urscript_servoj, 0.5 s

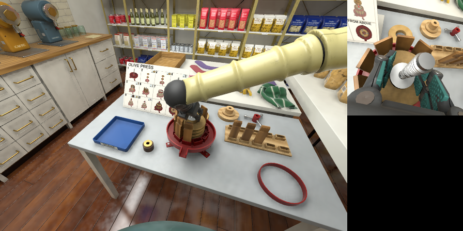R joints 123 21 68 125 -104 -86 -58, 639 22 947, 60 -22 -77, -34 -94 0, 48. Torso joints 495. Head 11 40. Camera 134 15 1353, 75 14 -64, 19 -98 0
servoj([2.1482, 0.3642, 1.1937, 2.1815, -1.8114, -1.4988, -1.0083])
rq_move(146)
set_torso([0.495])
set_head([0.1863, 0.6979])

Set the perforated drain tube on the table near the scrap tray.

servoj([2.2436, 0.3990, 1.2780, 2.1301, -1.6774, -1.5386, -1.1309])
rq_move(168)
set_head([0.1889, 0.6963])
